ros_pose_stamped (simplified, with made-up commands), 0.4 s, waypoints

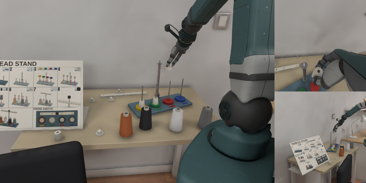R 452 -329 1014, 38 25 -89, 16 -97 -21, 22, tips 15 29 124, 24 65 125, 7 67 125. Base. Camera 22 497 1309, 54 -72 -44, -79 -61 3
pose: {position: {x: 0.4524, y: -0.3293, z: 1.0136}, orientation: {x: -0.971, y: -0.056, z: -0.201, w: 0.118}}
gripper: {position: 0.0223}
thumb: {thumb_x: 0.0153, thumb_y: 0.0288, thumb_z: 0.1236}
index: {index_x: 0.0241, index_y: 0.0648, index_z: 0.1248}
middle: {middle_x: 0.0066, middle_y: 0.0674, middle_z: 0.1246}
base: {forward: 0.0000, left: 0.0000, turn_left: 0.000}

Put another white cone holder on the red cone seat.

pose: {position: {x: 0.4383, y: -0.3362, z: 0.9000}, orientation: {x: -0.974, y: -0.132, z: -0.166, w: 0.077}}
gripper: {position: 0.0075}
thumb: {thumb_x: 0.0156, thumb_y: 0.0331, thumb_z: 0.1228}
index: {index_x: 0.0237, index_y: 0.0625, index_z: 0.1243}
middle: {middle_x: 0.0065, middle_y: 0.0652, middle_z: 0.1239}
base: {forward: -0.0001, left: 0.0000, turn_left: 0.000}
